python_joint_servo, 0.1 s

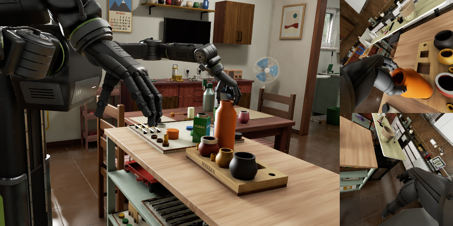R joints 67 113 -51 132 87 -66 37, 361 -420 319, 0 0 -100, 98 -18 0, 81, tips 13 -10 103, 18 89 104, 3 90 105, -11 90 102, -24 88 86. L joints 96 63 -96 103 73 -57 33, 572 272 231, 0 1 -100, -97 23 0, 43, tips 14 -11 105, 21 -67 105, 5 -67 105, -8 -36 47, -18 -35 42. Torso joints 798. Base. Camera 479 -873 426, -11 97 -21, 99 12 4
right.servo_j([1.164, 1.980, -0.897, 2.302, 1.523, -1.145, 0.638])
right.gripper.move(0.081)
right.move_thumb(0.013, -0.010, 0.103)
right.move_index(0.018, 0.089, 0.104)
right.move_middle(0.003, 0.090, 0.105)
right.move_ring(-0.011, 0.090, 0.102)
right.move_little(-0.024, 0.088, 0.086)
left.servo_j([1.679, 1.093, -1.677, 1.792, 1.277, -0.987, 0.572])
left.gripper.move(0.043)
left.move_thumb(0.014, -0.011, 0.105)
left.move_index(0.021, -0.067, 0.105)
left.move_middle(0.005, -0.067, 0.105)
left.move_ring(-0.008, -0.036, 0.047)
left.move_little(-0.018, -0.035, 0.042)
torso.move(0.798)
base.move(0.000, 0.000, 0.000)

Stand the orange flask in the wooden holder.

right.servo_j([1.165, 1.982, -0.898, 2.303, 1.524, -1.143, 0.637])
left.servo_j([1.667, 1.096, -1.680, 1.795, 1.264, -0.974, 0.577])
left.gripper.move(0.028)
left.move_thumb(0.016, -0.042, 0.096)
left.move_index(0.018, -0.051, 0.103)
left.move_middle(0.005, -0.052, 0.101)
